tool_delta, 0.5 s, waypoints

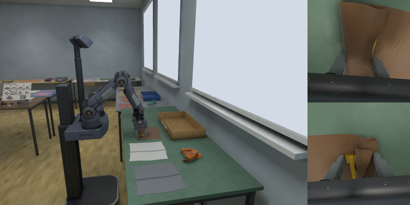R -106 659 1470, 7 100 4, -98 8 -18, 60. L -136 672 1609, 8 99 -14, 98 -6 19, 48. Base. Camera 688, 0 25 97, 100 0 0

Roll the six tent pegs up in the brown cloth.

R500485502500500500499 L500499500500500501495 B500500500
